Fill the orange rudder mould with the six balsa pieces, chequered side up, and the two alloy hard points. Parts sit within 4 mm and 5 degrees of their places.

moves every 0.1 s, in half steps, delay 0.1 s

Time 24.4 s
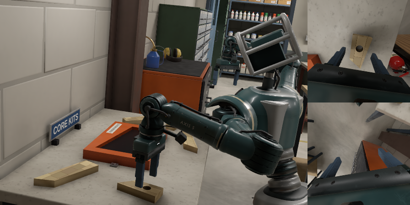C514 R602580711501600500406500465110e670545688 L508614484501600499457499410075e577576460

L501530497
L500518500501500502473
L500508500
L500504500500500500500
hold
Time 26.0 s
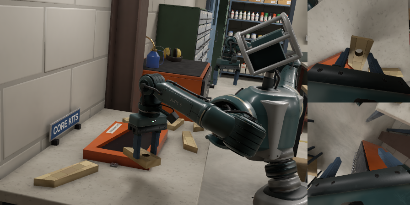C514 R602580711501600500406500465110e670545688 L505602511500600499415499448053e557562463

L483508628502580499500e367518534
L483512623503578501500
L484516614503572501500
L488516587500554500500
L493514557500534500500
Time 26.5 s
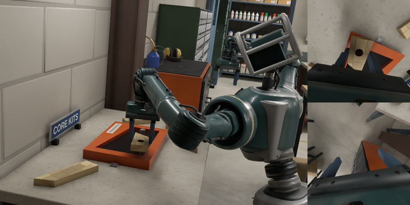C514 R602580711501600500406500465110e670545688 L500604542500600499401500513053e523572476

L496508527501516502500
hold
L500502500
hold
hold
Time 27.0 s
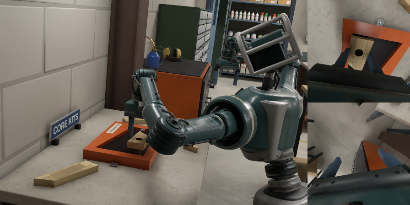C514 R602580711501600500406500465110e670545688 L499606547500600499403500524053e519575479

hold
L499502498
L499504498
L501508497498500501500
L502508499
L500508500
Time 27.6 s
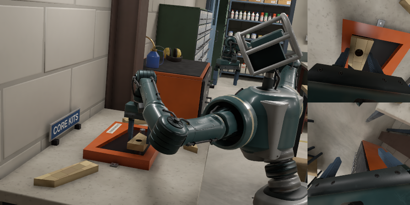C514 R602580711501600500406500465110e670545688 L500607547499600498403500524053e520575479

L500506500
L500506500
L500508500
L498510501
L501510502
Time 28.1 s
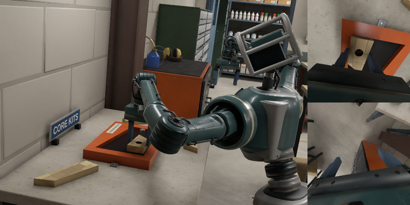C514 R602580711501600500406500465110e670545688 L499609547499600498403500523053e520574478

L501510502
L500510500
L499510498
L501510497
L502508499
